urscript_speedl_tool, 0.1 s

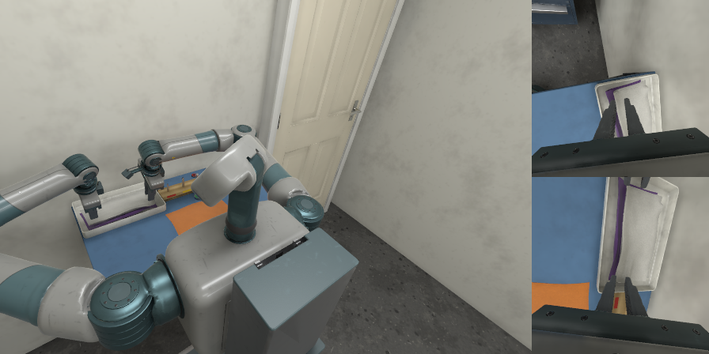R -366 742 842, -21 94 26, -59 -34 73, 20. L -523 743 715, -21 94 27, -59 -34 73, 19. Base. Camera 1620, 8 57 82, 99 -14 0

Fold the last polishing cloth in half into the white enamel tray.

speedl(in_tool([-0.062, -0.095, -0.033, 0.08, -0.04, -0.01]), a=5) # right
rq_move(205) # right
speedl(in_tool([-0.063, -0.094, -0.032, 0.12, 0.03, 0.01]), a=5) # left
rq_move(206) # left
set_base([0.000, 0.000, 0.00])
